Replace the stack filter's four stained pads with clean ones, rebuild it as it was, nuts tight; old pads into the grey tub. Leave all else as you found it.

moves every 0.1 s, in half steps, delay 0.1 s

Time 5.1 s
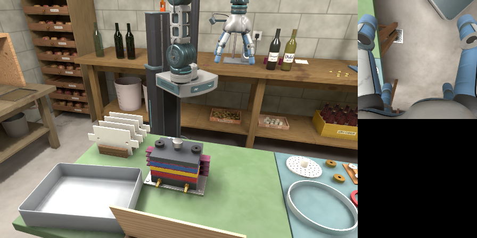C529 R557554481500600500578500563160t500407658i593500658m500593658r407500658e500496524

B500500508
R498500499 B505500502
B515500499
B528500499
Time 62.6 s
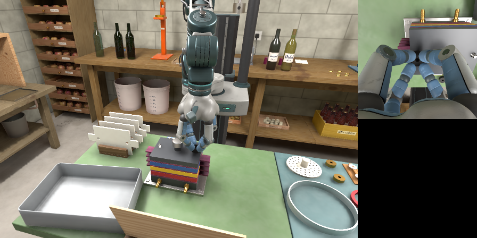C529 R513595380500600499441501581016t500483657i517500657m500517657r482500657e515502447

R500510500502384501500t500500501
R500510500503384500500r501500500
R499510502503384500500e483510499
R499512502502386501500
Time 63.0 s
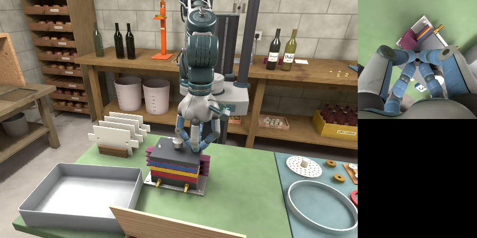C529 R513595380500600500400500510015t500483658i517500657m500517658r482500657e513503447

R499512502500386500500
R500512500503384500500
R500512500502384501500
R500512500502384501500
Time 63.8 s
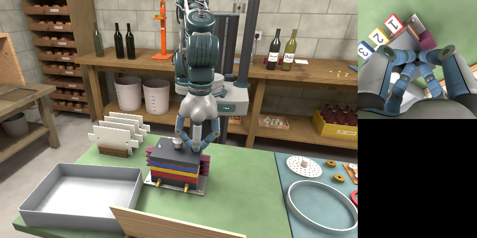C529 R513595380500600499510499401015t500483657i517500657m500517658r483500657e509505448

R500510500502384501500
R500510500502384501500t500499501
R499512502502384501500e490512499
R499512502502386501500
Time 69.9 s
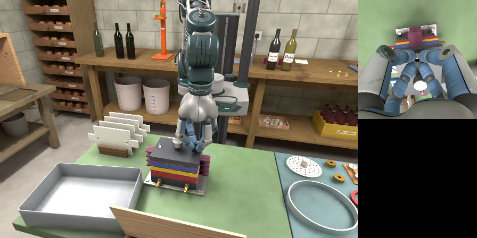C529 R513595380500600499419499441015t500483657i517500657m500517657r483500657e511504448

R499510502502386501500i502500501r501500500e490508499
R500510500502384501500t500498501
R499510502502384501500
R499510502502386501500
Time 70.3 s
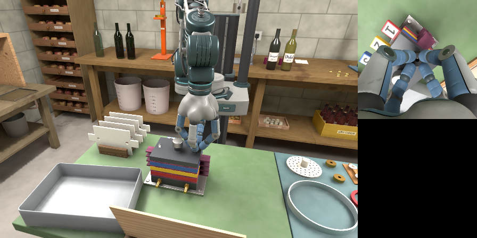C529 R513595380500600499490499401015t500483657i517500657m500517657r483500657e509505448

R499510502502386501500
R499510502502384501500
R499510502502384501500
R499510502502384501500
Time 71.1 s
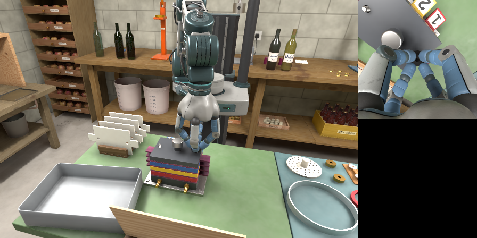C529 R513594380500600499600500499015t500483657i517500657m500517657r483500658e508507448

R500510500502384501500t500498502i502500502
R500510500502384501500
R500510500500384500500
R499510502500384500500t500497501i502500501r500500499
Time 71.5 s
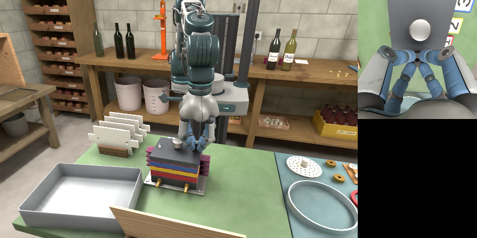C529 R513594380500600500567500574015t500483658i517500658m500517658r483500658e507508449

R499510502500392500500
R500510500502432501500
R500510500502474501500
hold
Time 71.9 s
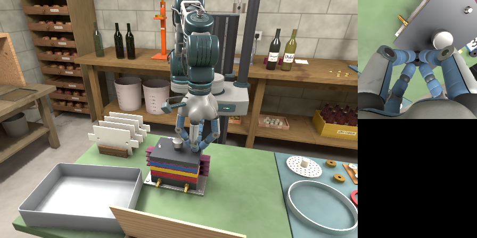C529 R513594380500600500523501597016t500483658i517500658m500517658r483500657e507508449

hold
R500490500501498498500t500492500i508500500m500507500r494500500
R500474500501504498500t500484500i516500500m500515500r487500500
R500476500500540500500t500488499i513500499m500511499r488500500
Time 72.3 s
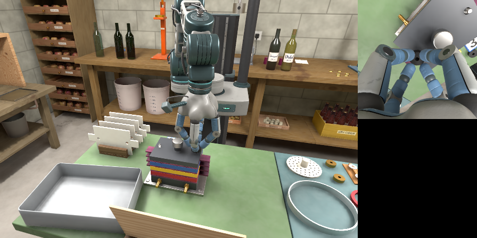C529 R513593380500600500523500597024t500478658i521500658m500521658r480500657e507508449

R500488500500580500500t500496499i506500499m500506499r494500500
R500498500500600500500i500500499m500501500
R500502500500604500500t500502500i498500500m500499500
R500502500500604500500e500502500
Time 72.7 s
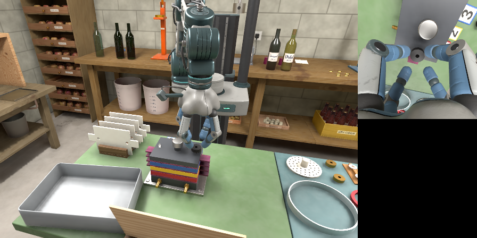C529 R513591380500600500579500561039t500471657i529500657m500529657r471500657e507506449

R500500500500604500500t500501500
R500500500500604500500
R500500500500604500500
R500500500500604500500
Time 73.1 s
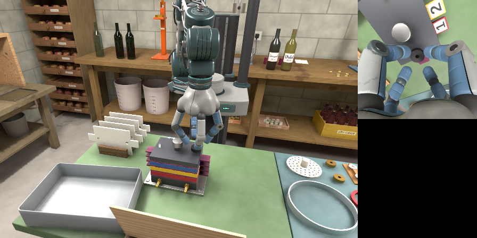C529 R513591380500600500599500488038t500471657i528500657m500529657r472500657e508506449

R499500502500604500500
R501500498500602500500
R501500498500604500500
R500500500498604499500
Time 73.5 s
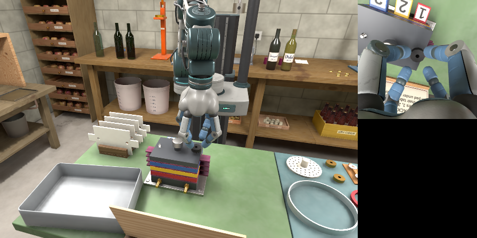C529 R513591380499600500563500422038t500471657i528500657m500528657r472500657e509505449

R499502502498596499500
R499516502501560498500e495504496
R501530498501522498500
R500532500500504500500
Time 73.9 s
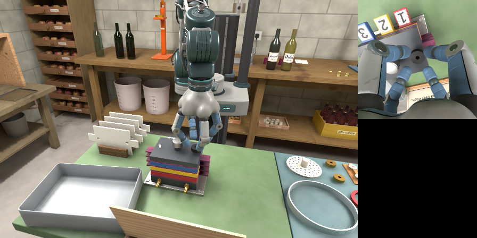C529 R513594380500600500521500402038t500471657i528500657m500528657r472500657e509505448

R500524500
R500512500
hold
hold
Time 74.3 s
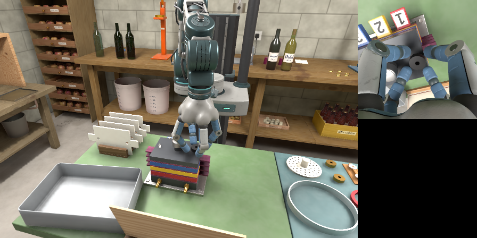C529 R513597380500600500521500402038t500471657i528500657m500528657r472500657e509506447

hold
Rt500504500i495500500m500496500r504500500
hold
Rt500504500i495500500m500496500r504500500
Rt500504500i495500500m500496500r504500500
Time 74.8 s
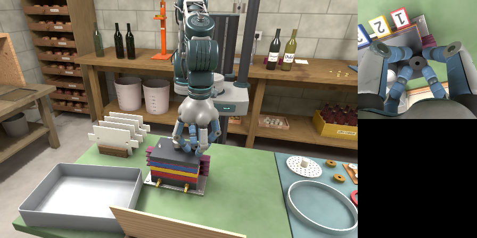C529 R513597380500600500521500402031t500475657i524500657m500525657r475500657e509506447

Rt500504500i495500500m500496500r504500500
Rt500502500i500500499m500499500r505500500
Rt500503498i493500497m500494497r506500497
Rt500507496i487500493m500488494r512500494
Rt500508496i486500494m500487494r512500494
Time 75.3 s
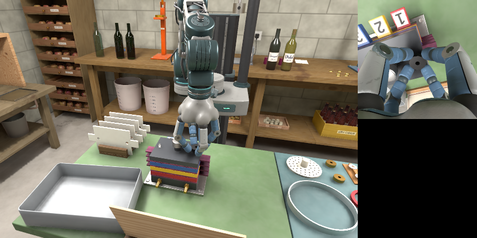C529 R513597380500600500521500402026t500478657i522500657m500523657r478500657e509506447

Rt500507497
hold
hold
R500500500500462500500
R500500500500426500500
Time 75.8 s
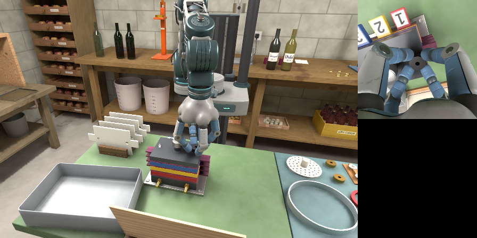C529 R513597380500600500524500403025t500478656i522500657m500522657r478500657e509506447

R500500500500412500500t500507497i487500494r512500494
R500498500500418500500t500508496i485500493m500486493r514500493
R500494500500448500500t500509496i483500492m500484492r516500492
R500492500500480500500t500510496i482500492m500483492
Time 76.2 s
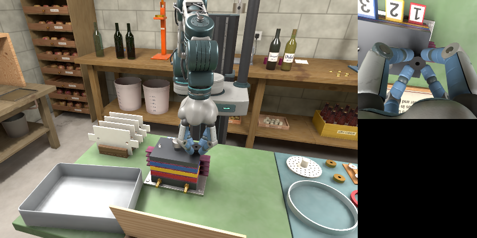C529 R512597380500600500575500433025t500479656i522500657m500522657r478500657e508507447

Rr516500492
Rt500506498i488500495m500489495r511500495
hold
hold
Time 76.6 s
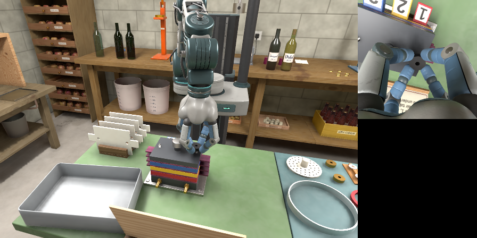C529 R512596380500600500577500437025t500478657i522500657m500522656r478500657e508506448

R503482521
R507466548
R513474578
R516494599t500507497i487500494r512500494
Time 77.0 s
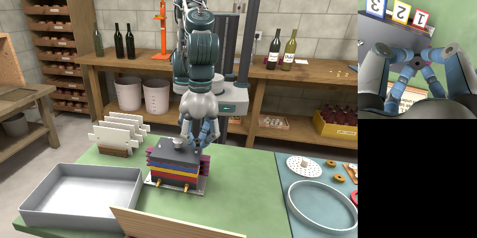C529 R514592387500600500577500436025t500478657i522500657m500522656r478500657e508502457

R517504611
R518508613t500508496i485500493m500487494r514500493
R517522608t500510496i483500492m500485493r516500493
R517542595t500510495i482500491m500484492r517500492
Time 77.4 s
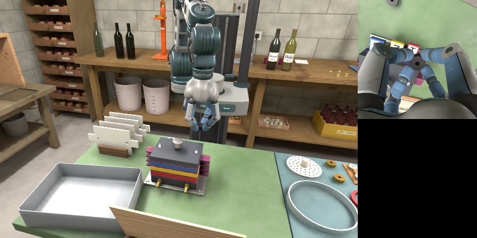C529 R518593410500600499577500436025t500478656i522500657m500522656r478500657e505497476

R512572564
R506596534
R503610513e513518438
R500608503
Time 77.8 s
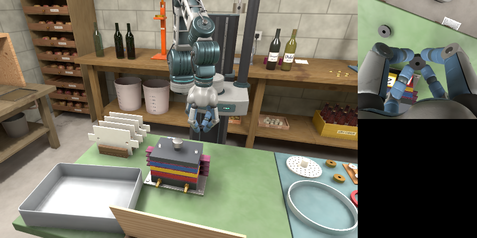C529 R520610422500600500577500436024t500479656i521500657m500522656r478500657e506498472

R499584502
R500556500
R500526500
R498508499
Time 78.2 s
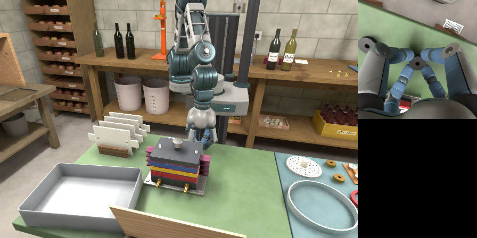C529 R520626422500600500577500436024t500479656i521500657m500522656r478500657e509502462

Rt500507497i485500493m501487494r514500494
Rt500505498i488500494m501489495r511500495
Rm501489495
Rt500506498
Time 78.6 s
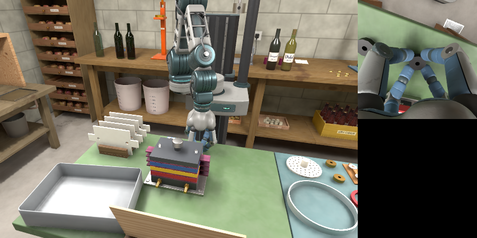C529 R520627422500600500577500436025t500478656i522500657m500522656r478500657e509502462

Rt500503499i493500498m500495498r506500498
Rt500501500i499500500m500501500r501500500
Rt500498500i502500500m500502500r498500500
Rt500496500i504500500m500503500r496500500
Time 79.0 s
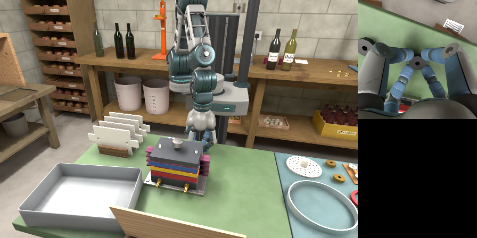C529 R520627422500600500577500436026t500478657i523500658m500523657r477500657e509502462

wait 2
Rt500499500i502500500m500502500r498500500
Rt500498500i502500500
hold
Rm500501500r499500500
